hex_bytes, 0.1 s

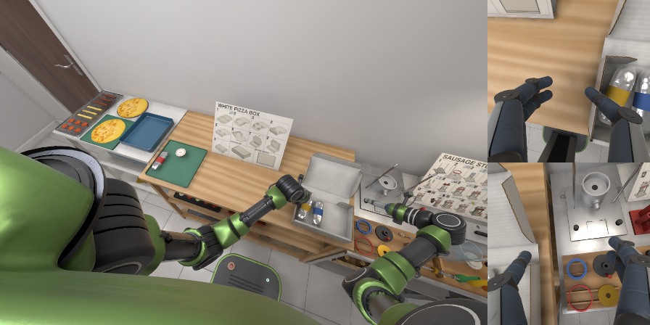R 619 774 277, 20 83 52, 93 0 -36, 117, tips 0 -67 145, 12 67 147, -12 66 147. L 214 795 340, -5 91 40, 94 18 -28, 49, tips 0 34 145, 12 -33 147, -12 -32 147. Base. Camera 1737, 0 84 55, 100 0 0

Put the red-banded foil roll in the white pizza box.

80080080080080080013680080080080080080080080080080B6D284380E8237FA9AE800800800800800800800800800800800800
